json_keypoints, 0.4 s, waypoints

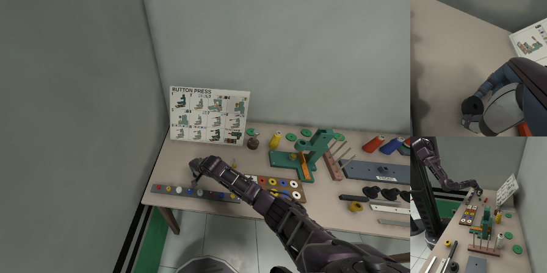R 509 -21 18, 0 0 -100, 87 50 0, 12, tips 13 21 104, 13 55 105, 5 37 58, -8 33 52, -17 33 47. Base. Camera 129 -13 700, 66 -9 -75, -14 -99 0
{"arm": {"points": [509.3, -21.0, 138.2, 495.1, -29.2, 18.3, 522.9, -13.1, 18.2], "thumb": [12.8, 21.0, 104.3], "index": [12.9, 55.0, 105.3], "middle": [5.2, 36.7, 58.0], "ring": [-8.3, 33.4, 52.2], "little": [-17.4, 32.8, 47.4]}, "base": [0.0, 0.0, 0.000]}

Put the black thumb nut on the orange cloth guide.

{"arm": {"points": [490.0, -40.1, 177.9, 481.7, -46.3, 58.0, 497.7, -34.2, 57.9], "thumb": [13.6, 29.4, 102.7], "index": [13.7, 47.0, 103.7], "middle": [5.2, 36.7, 55.0], "ring": [-8.2, 33.3, 49.0], "little": [-17.3, 32.7, 44.4]}, "base": [0.1, 0.0, 0.000]}
